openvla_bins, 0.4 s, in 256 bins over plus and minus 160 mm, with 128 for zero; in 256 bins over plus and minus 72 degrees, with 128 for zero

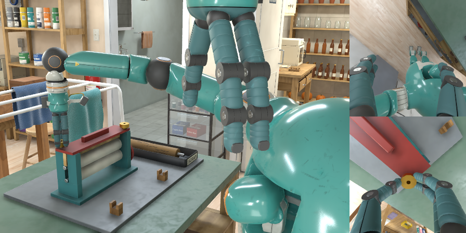R -334 69 1078, -1 96 27, 32 26 -91, 23, tips 0 -20 144, 12 20 146, -12 20 146. L 38 -6 361, -2 96 27, -27 -26 93, 126, tips 0 75 145, 12 -74 147, -12 -74 147. Base. Camera 1416, 1 -96 -27

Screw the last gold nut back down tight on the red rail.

129 128 128 127 215 152 17 128 128 128 128 128 128 128 128 128 128 128 128 128 128 128 255 128 128 128 128 128 128 128 128 128 128 128 128
